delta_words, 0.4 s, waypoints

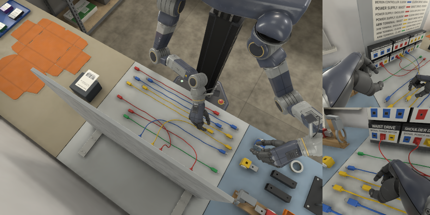R 198 1005 313, 50 80 -33, -54 0 -84, 12, tips 15 28 125, 15 66 126, 6 44 74, -10 40 66, -22 39 60. L 333 785 161, -50 79 36, 73 16 67, 12, tips 15 -28 124, 15 -66 125, 7 -44 74, -10 -40 66, -21 -39 60. Base. Camera 1056, -2 92 38, 100 3 0

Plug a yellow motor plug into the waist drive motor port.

R right 12 down 28 near 7 tipaway 0 close 1t500500500i500500500m500500500r500500500l500500500 L right 0 close 1t500501500i500500500m500500500l500500500
